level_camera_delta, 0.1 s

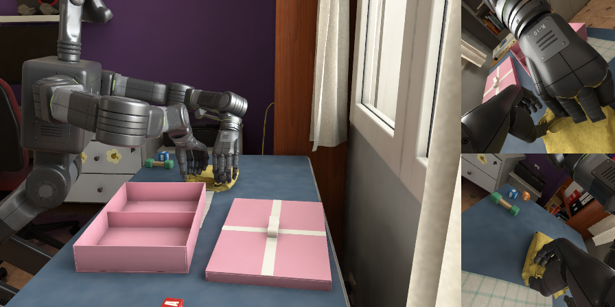R -135 409 1214, 0 100 2, 32 -2 95, 30, tips 15 24 124, 21 69 125, 4 69 126, -12 70 122, -28 72 109. L -31 410 1185, 1 100 5, 21 -5 98, 30, tips 15 -24 124, 21 -69 125, 4 -69 125, -13 -70 122, -28 -72 109. Base. Camera 469, 0 28 96, 100 1 0

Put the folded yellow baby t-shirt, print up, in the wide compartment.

R498501490499500500499t500500500i500500500m500500500r500500500l500500500 L498500490496500501501t500500500i500500500m500499500r500501500l500500500 B500500500
